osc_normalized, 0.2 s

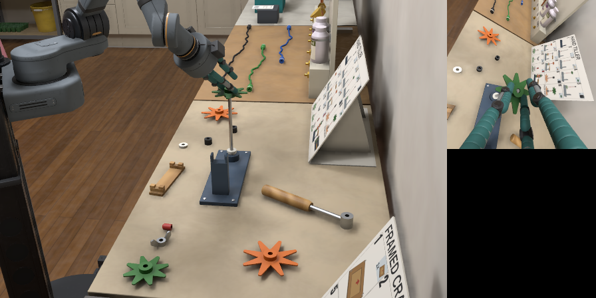R 539 -164 249, 64 36 -68, 60 32 74, 34. Base. Camera 43 -1511 792, 29 84 -46, 94 -35 -4

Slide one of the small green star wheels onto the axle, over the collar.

[0.009, 0.007, -0.112, -0.084, 0.158, 0.001, 0.52, 0.000, 0.000, 0.000]
